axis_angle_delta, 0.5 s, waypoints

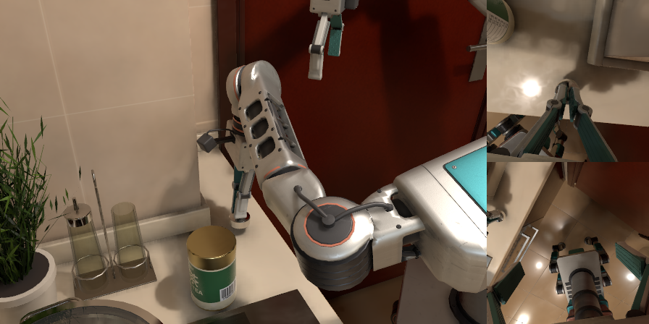R 495 8 294, 0 0 -100, 0 -100 0, 144. L 589 248 58, 8 7 -99, 64 -77 0, 6. Camera 288 930 629, 34 -78 -52, -92 -39 0

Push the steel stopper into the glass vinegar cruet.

right position: 0.0 0.0 0.0
left position: 7.9 13.7 14.2; rotation: -0.01 0.94 0.35 0.2; gripper: 0.0
